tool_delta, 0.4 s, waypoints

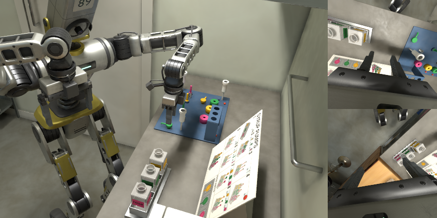R -237 516 650, 0 100 0, 75 0 67, 110. L 61 702 882, 0 100 -1, 30 1 95, 47. Base. Camera 920, 3 60 80, 100 -5 0

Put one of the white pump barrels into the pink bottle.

R500500500 L489658552499500497500 B500500500
